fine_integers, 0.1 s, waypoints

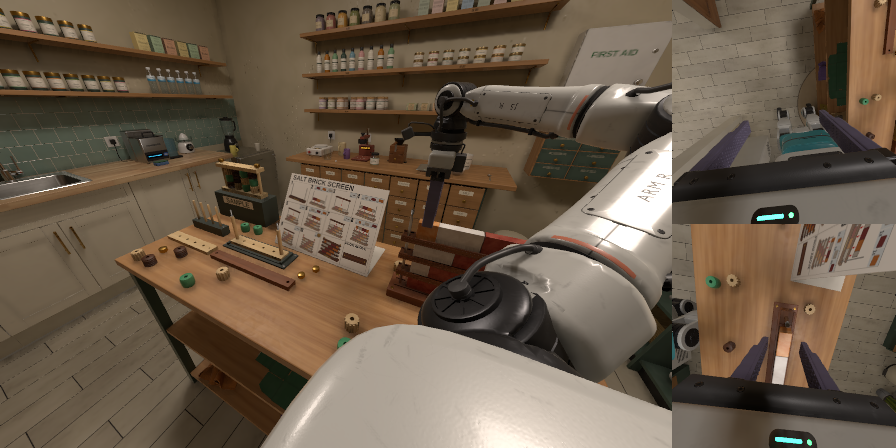R 130 -642 270, 0 0 -100, -1 -100 0, 58. L 363 85 492, 0 0 -100, 0 -100 0, 128. Base. Head -63 29. Camera 111 -81 526, 40 -78 -48, -89 -45 0
12983,-64193,26994,31382,-165,-1,5842,36298,8461,49192,31412,-4,5,12800,0,0,0,-10986,4996

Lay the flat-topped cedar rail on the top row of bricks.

12908,-64169,26982,31415,-169,-9,5842,36297,8461,49192,31411,-3,5,12800,8,0,0,-10927,5008
